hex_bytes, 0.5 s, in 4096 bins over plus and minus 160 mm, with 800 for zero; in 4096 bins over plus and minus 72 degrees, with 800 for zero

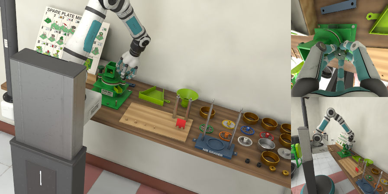R 12 969 1744, -27 95 18, 21 24 -95, 31, tips 0 -25 147, 21 -14 146, 18 17 146, -8 20 146, -20 -8 146. Base. Camera 1119, 7 53 84, 99 -13 0

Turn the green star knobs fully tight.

81B7F580679A788512C198007BC7F984F7E580282E8427FC7C98337FC7B57EA7FE800800800
